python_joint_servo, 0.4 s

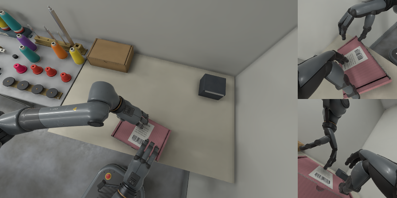R joints -8 27 -58 117 -84 -60 92, 436 -24 131, 81 0 -59, 59 -2 81, 57, tips 16 7 122, 27 80 125, 6 80 125, -16 80 121. L joints 33 50 -38 118 70 -72 -23, 506 92 104, 4 10 -99, -20 98 9, 96, tips 17 13 122, 28 -99 125, 6 -106 125, -18 -107 121. Torso joints 608. Base. Camera 410 -22 695, 35 16 -92, 51 -86 5
right.servo_j([-0.142, 0.467, -1.015, 2.037, -1.468, -1.046, 1.598])
right.gripper.move(0.057)
right.move_thumb(0.016, 0.007, 0.122)
right.move_index(0.027, 0.080, 0.125)
right.move_middle(0.006, 0.080, 0.125)
right.move_ring(-0.016, 0.080, 0.121)
left.servo_j([0.567, 0.867, -0.669, 2.063, 1.223, -1.260, -0.394])
left.gripper.move(0.096)
left.move_thumb(0.017, 0.013, 0.122)
left.move_index(0.028, -0.099, 0.125)
left.move_middle(0.006, -0.106, 0.125)
left.move_ring(-0.018, -0.107, 0.121)
torso.move(0.608)
base.move(0.000, 0.000, 0.000)

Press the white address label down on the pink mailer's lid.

right.servo_j([-0.142, 0.475, -1.006, 2.039, -1.462, -1.042, 1.602])
right.gripper.move(0.051)
right.move_thumb(0.016, 0.012, 0.123)
right.move_index(0.026, 0.081, 0.125)
right.move_middle(0.006, 0.080, 0.124)
right.move_ring(-0.015, 0.079, 0.121)
left.servo_j([0.504, 0.882, -0.696, 2.113, 1.169, -1.227, -0.376])
left.move_thumb(0.017, 0.014, 0.122)
left.move_index(0.029, -0.106, 0.124)
left.move_middle(0.006, -0.107, 0.124)
left.move_ring(-0.018, -0.107, 0.122)
